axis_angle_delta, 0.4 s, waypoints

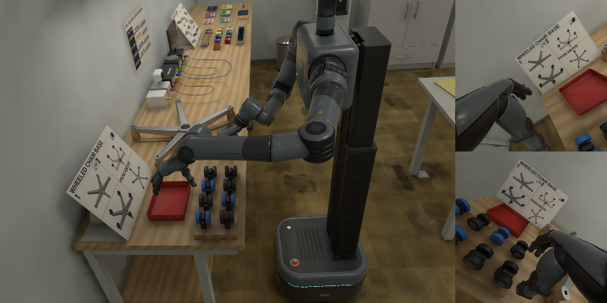R 428 54 126, 1 6 -100, 100 -6 1, 67, tips 17 5 124, 27 88 125, 6 89 125, -13 40 67. L 593 375 244, 0 0 -100, -100 0 0, 96, tips 17 13 122, 29 -106 123, 6 -107 125, -18 -107 121. Base. Camera 339 1257 1032, 6 -80 -60, -100 -1 -9

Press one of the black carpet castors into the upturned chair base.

right position: -0.4 2.5 -2.1; rotation: 0.99 -0.11 0.11 0.3; gripper: 6.7; thumb: 0.0 0.0 0.0; index: 0.0 0.0 0.0; middle: 0.0 0.0 0.0; ring: 0.0 0.0 0.0
left position: 0.0 0.4 0.1; rotation: 0.84 0.10 0.54 0.2
